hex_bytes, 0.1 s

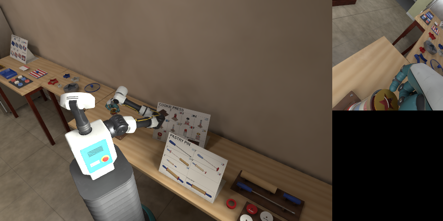R -472 1140 1379, 0 100 0, -92 0 40, 25, tips 17 19 107, 17 74 108, 6 45 64, -10 42 57, -22 41 52. Base. Camera 1380, -4 64 77, 100 6 0

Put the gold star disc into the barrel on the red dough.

7F280980980A7AE801E51800800800800800800800800800800800800800800800800800800
